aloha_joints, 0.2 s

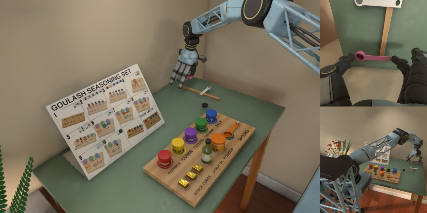R joints 31 73 16 45 -14 57 -117, 922 -390 61, 12 1 -99, -12 99 0, 105, tips 0 -66 176, 30 109 169, 0 62 178, -30 105 171. Torso joints 645. Camera 166 518 686, 60 -55 -58, -70 -72 -5
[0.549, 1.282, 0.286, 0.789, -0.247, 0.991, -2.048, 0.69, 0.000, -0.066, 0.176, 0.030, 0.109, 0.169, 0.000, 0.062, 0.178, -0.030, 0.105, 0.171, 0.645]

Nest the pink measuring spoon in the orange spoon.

[0.549, 1.195, 0.249, 0.944, -0.227, 0.913, -1.893, 0.59, 0.000, -0.062, 0.176, 0.030, 0.108, 0.170, 0.000, 0.054, 0.178, -0.030, 0.105, 0.171, 0.645]
